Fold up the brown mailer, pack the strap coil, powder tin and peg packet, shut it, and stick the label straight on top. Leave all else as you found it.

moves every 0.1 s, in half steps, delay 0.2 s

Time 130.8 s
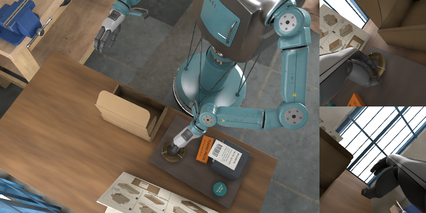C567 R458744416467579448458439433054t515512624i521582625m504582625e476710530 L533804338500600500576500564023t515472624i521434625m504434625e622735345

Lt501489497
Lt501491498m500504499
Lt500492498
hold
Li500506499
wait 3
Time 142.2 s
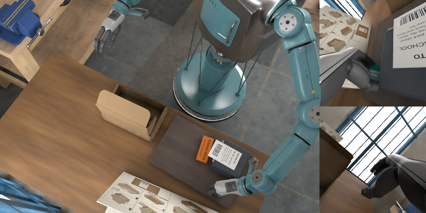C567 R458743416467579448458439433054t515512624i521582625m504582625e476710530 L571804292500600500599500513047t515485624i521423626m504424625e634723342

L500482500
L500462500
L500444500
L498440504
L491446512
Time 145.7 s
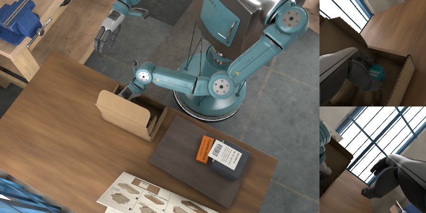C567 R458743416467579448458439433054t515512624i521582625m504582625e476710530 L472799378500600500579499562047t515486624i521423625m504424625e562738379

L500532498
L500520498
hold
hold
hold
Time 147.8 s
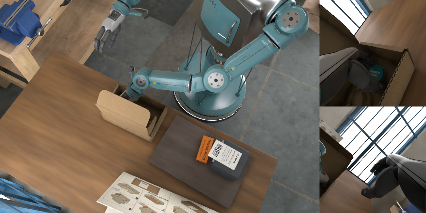C567 R458743416467579448458439433054t515512624i521582625m504582625e476710530 L472807378500600500579500562059t515491625i521416626m504416625e562740382

L500462500498500500500e501486478
L504462498
L512468497496504498500
L524470493494508498500
L541468490490514499500
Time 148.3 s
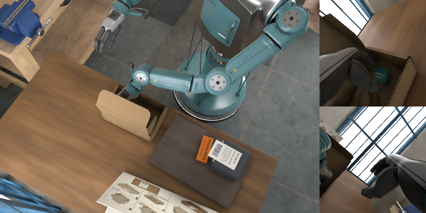C567 R458743416467579448458439433054t515512624i521582625m504582625e476710530 L473798377500600498579501561059t515491625i521416626m504416625e563738376

L561466486484520499500
L575464482480522497500
L583466481478524495500
L587468481478526495500
L591472481478528497500e574480438
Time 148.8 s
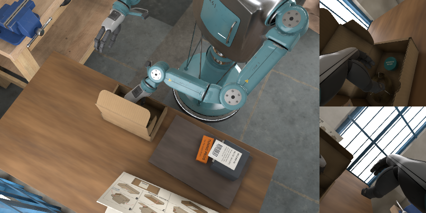C567 R458743416467579448458439433054t515512624i521582625m504582625e476710530 L489789373500599483589508545059t515491625i521416626m504416625e578738360

L593476479478528497500
L593482479478528495500
L595490480478526495500
L595496480478526495500
L595506478478528495500
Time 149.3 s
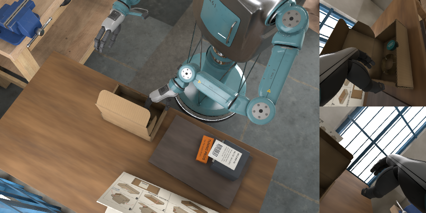C567 R458744416467579448458439433054t515512624i521582625m504582625e476710530 L514783367495593464597512519059t515491625i521416626m504416625e600733346

L596518474478528495500
L594528471478526497500e595468483
L590534469478526497500
L588534469478528497500
L590532471478528497500
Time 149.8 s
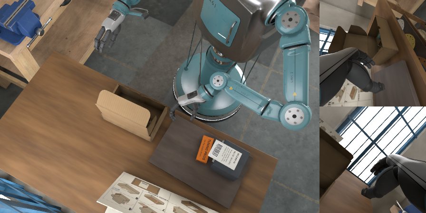C567 R458744416467579448458439433054t515512624i521582625m504582625e476710530 L540787359487584447599510491059t515491625i521416626m504416625e626725341

L588524471480526499500
L586516475482524499500
L573510480484520497500
L553506487488516497500
L531502492492510498500
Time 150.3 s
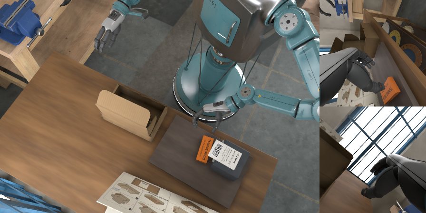C567 R459743416467579448458439433054t515512624i521582625m504582625e476710530 L562792352475574437594504467059t515491625i521416626m504416625e648714344

L512500497
hold
hold
hold
hold
hold
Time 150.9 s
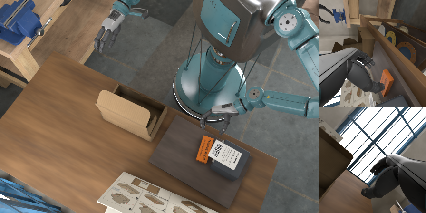C567 R458743416467579448458439433054t515512624i521582625m504582625e476710530 L566793351473572436593502462059t515491625i521416626m504416625e651711344

Le506506504
hold
Le513510511
Le517512513
Le513514513
L500500498500500502500e513510511
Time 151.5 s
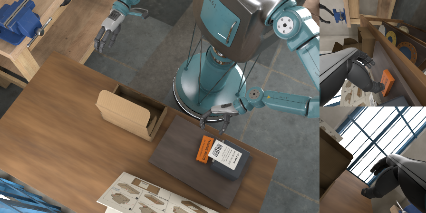C567 R458743416467579448458439433054t515512624i521582625m504582625e476710530 L566793351473572436593502462059t515491625i521416626m504416625e653713346

Le517510513
L500500500e515514515
Le515518517
Le519520519
Le521520521
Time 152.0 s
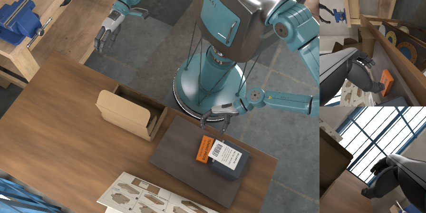C567 R458743416467579448458439433054t515512624i521582625m504582625e476710530 L566793351472572436593502463059t515491625i521416626m504416625e657717350

Le522524527
Le526526532
L500500500e526532538
Le524536541
Le524536543
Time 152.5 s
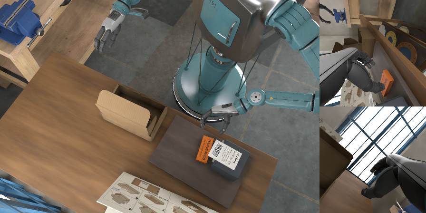C567 R458743416467579448458439433054t515512624i521582625m504582625e476710530 L566793351472572436593502462059t515491625i521416626m504416625e664724358

Le521536545
Le517538549
Le515538549
Le511536549
Le507536550
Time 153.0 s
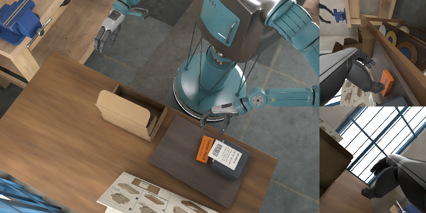C567 R459743416467579448458439433054t515512624i521582625m504582625e476711530 L566793351472572436593502463059t515491625i521416626m504416625e669733370

Le505534548
hold
hold
hold
hold
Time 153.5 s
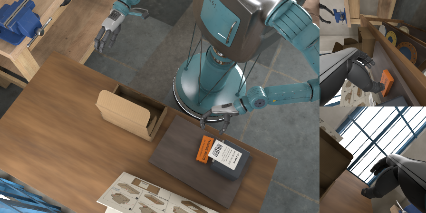C567 R458744416467579448458439433054t515512624i521582625m504582625e476711530 L566793351472572436593502463059t515491625i521416626m504416625e670740379

L495510486496500502500
L488524467492500504500
L483534455490500503500
L481536451490500503500
L483532453490500503500
L484526461492500504500
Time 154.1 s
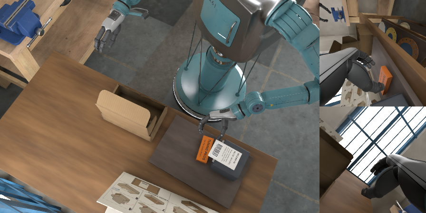C567 R458744416467579448458439433054t515512624i521582625m504582625e476710530 L563798344471567432593502462059t515491625i521416626m504416625e666744378

L488518467
L488514473498500502500
L483508487
L476502501504500498500
L476498505514500493500
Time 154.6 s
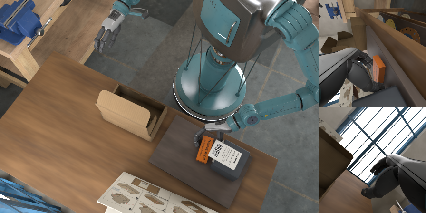C567 R458743416467579448458439433054t515512624i521582625m504582625e476710530 L559803334469563429593503462059t515491625i521416626m504416625e660748376

L478498503525500489500
L480496503531500488500
L482496501533500486500e470462436
L486498499533500486500e467462442
L488498497533500486500
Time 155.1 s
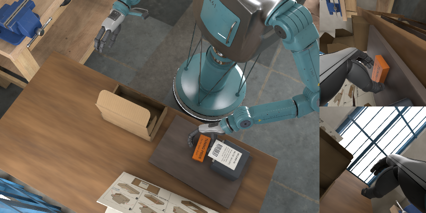C567 R458743416467579448458439433054t515512624i521582625m504582625e476711530 L553803336475577442593502463060t515491625i521416626m504416625e653741361

L490500497533500486500
L490500497533498486500i500499500
L490500497533498486500
L488502497533500486500
L490502497535500486500i501498500
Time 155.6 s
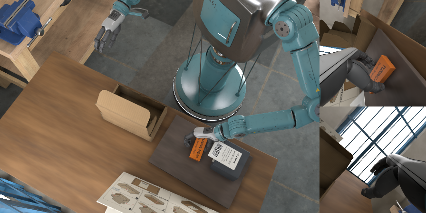C567 R459743416467579448458439433054t515512624i521582625m504582625e476711530 L551803336487594468593501465059t515491625i521417625m504416625e644733350

L492502500533500486500i501497500
L492502500529500488500
L494502500523500489500
L496500500514500495500
hold
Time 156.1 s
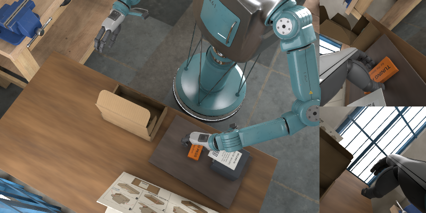C567 R458744416467579448458439433054t515512624i521582625m504582625e476711530 L549804336498600496593500464060t515491625i521415625m504416625e635735348

Li500501500
hold
Lt500497500i500503500m500503500
Lt500492500i500508500m500509500
Lt500488500i500512500m500512500
Lt500493500i500508500m500503500
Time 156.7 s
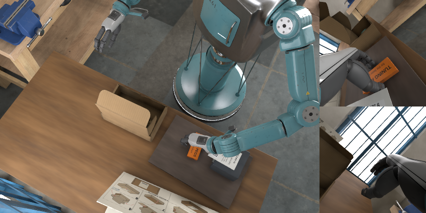C567 R458743416467579448458439433054t515512624i521582625m504582625e476711530 L549804336500600500593500464057t515489625i521417625m504418625e634736348

Li500502500m500501500
Lt500494499i499502499m500502499
Lt501491498i499504499
hold
Lt500490498i500507499m500505499
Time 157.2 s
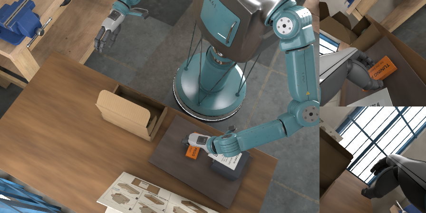C567 R458744416467579448458439433054t515512624i521582625m504582625e476711530 L549804336500600500593500465042t515482624i521425625m504425625e634736348

Lt500491499
hold
L500498500
L500482500
L500464500
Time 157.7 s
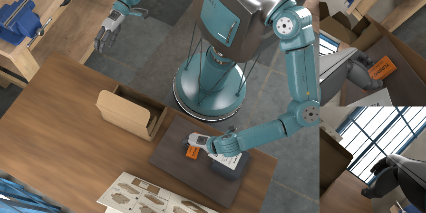C567 R458743416467579448458439433054t515512624i521582625m504582625e476711530 L549804336500600500594500465040t515481624i521426625m504425625e634736348

L500452500
L498448502
L496456506500496500500
L491466512500494500500
L480466527500488500500
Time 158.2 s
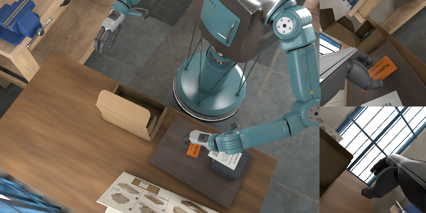C567 R458743416467579448458439433054t515512624i521582625m504582625e476711530 L548793337500600500594500465040t515481624i521426625m504426625e637731346

L469464542500480500500
L455462557500474500500
L442464567500470500500
L434470572500466500500
L430476570500466502500
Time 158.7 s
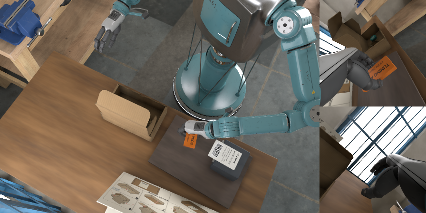C567 R459743416467579448458439433054t515512624i521582625m504582625e476711530 L540784347500600499598500481040t515481624i521426625m504426625e633732346

L424482566500466502500
L420492561500466500500
L415502553500466500500t499490498
L411512543500464500500
L410524527500464502500
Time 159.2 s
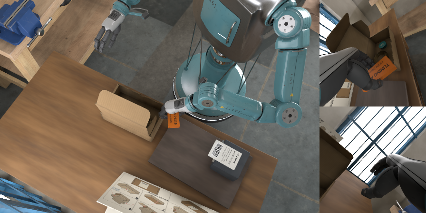C567 R458743416467579448458439433054t515512624i521582625m504582625e476711530 L520779365500600499599500513040t515481624i521426625m504426625e611746353

L413534511500466502500
L420546493500466500500
L429554480500468500500
L447556473500474502500
L467554474500480502500
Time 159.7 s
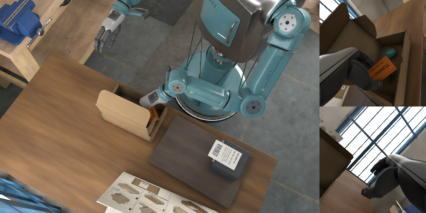C567 R458743416467579448458439433054t515512624i521582625m504582625e476711530 L497788369501600500590499544040t514481624i521426625m504425625e588751367

L485548483500488502500
L494540492
L500536496
L502532498e502500502
L500520498
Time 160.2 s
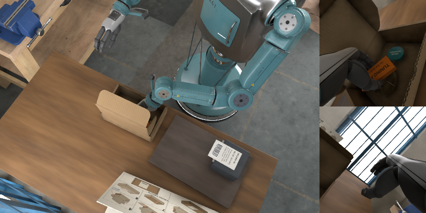C567 R458743416467579448458439433054t515512624i521582625m504582625e476711530 L490800365500600500584500555040t514481624i521426625m504425625e584753372

hold
hold
hold
R505496480502498498500 Lt500495500i500503500m500502500
R512492459504496498500 Lt500499500i500501500m500501500
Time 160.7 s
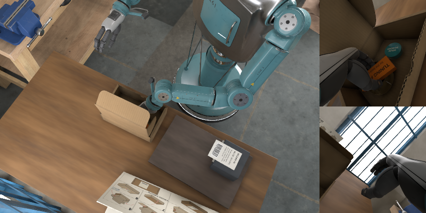C567 R458744416467579448458439433054t515512624i521582625m504582625e476710530 L490804364500600500584501555040t514481624i521426625m504425625e584752372

R520488431506496498500 Lt500501500i500499500m500499500
R525486413508494496500 Lt500501500i500498500m500498500
R528484401508492494500e486476397 Lt500502500i500497500m500497500
R530484398510492495500 L500498500t500502500i500497500m500497500
R530482396510492495500 L500482500t500508500i500492500m500491500
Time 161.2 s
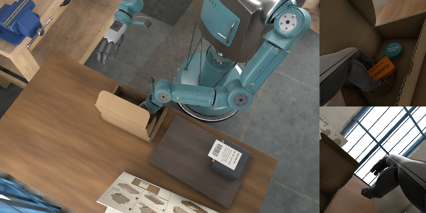C567 R464741398472583452459444428054t515512624i521582625m504582625e472708510 L490804364500600500584500555045t514484624i521424625m504423626e584752372

R532482396510492495500 L502466500t501513500i500487500m500485499
R532480396510492495500e520466393 L506460502t501516500i500483500m501478499
R530480396508492494500e530464394 L512462505502500500500t501514500i500486500m501479498
R532484396506494496500e540472398 L525462511504498500500m501488499
R536492400506494496500 L543460519506498500500m500499500
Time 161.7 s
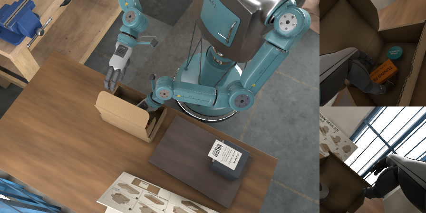C567 R473736369480589459462454419054t515512624i521582625m504582625e476699481 L491796365499600500584500555084t515501625i521405626m504400625e585752370

R542506406506496498500 L565458524508498500500m500505501
R543514418504496498500 L581456523512498503500
R537518442 L587460517514496503500
R524516463500498498500 L586468507516494503500
R511512483 L573480490516494503500
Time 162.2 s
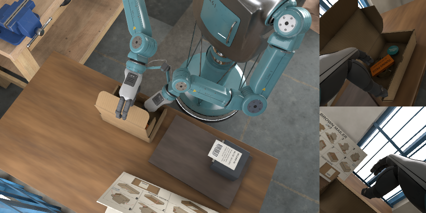C567 R484738346484591463465459416054t515512624i521582625m504582625e490698458 L511783371496599510582497557089t515505624i521402625m505401625e600754365

L558490475516496503500e568488474
L542500460516496503500e556484473
L529508448516494503500
L512516435516494503500
L496522424518494503500
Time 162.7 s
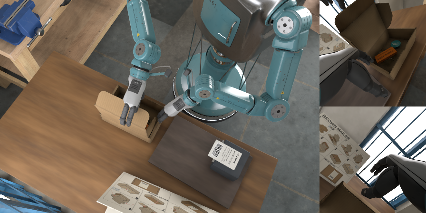C567 R485739345485591462465459416054t515512624i521582625m504582625e492700456 L523782363492597523580492560088t515505624i521402625m505401625e617752359

L479528419518494503500
R500500500 L465530420518494503500
L456530437520496503500
L452526459518498503500
L453526483518498505500
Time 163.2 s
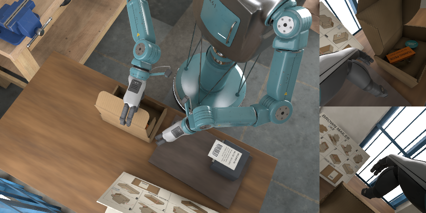C567 R485739345485591462465459416054t515512624i521582625m504582625e492700456 L517789344489591539577483562088t515505624i521402625m505401625e612749356

L456526501518498505500
L463522514516500503500
L473518520512500503500
L489510521
L501504518
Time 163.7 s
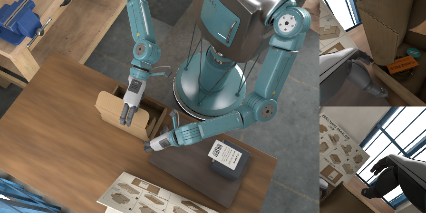C567 R485739345485591462465459416054t515512624i521582625m504582625e492700456 L506795345485584553577476559088t515505624i521402625m505401625e600750359

L505500510500500500500
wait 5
R498500500
hold
hold
hold
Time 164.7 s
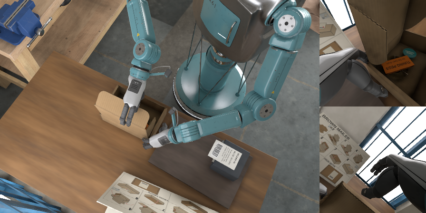C567 R485739345485591462465459416054t515512624i521582625m504582625e492700456 L506795347485583553577476559089t515505624i521402625m505401625e601751360

R507510514498500502500
R516520531494502504500
R522524543492502504500 L500500500
R527526550494500502500
R529530554496500502500
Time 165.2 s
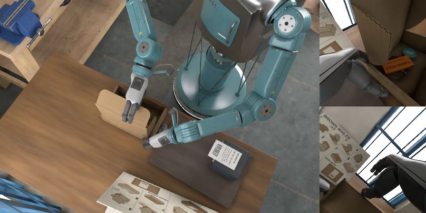C567 R488742350482590459465455418054t515513624i521582625m504582625e488703461 L506795347485583553577476559089t515505624i521402625m505401625e601751360

R529534554
R527542550
R522550541t500498500e490528527
R516558531502500498500
R513564525504500498500
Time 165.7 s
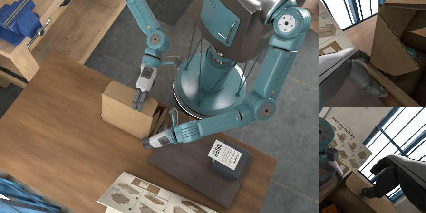C567 R495752364482588457465453419053t515514624i521582625m504582625e483712471 L506795347485583553577476559089t515505624i521402625m505401625e601750360

R511566521t500497500
R509564517
R505562512e510536509
R504560508498500502500t501498500e512536509
R502554506494500502500e513538511
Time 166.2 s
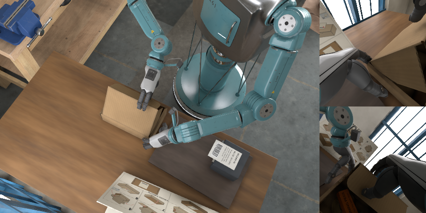C567 R498768369482589459465455418055t515512624i521582625m504582625e484722475 L506795347485583553577476559089t515505624i521402625m505401625e601750360

R504550506494500504500i501499500
R504544508494500504500t500500501
R504540508492500504500t500501501
R502534506492500504500
R502528506494500502500t500508500i499497500m500499500
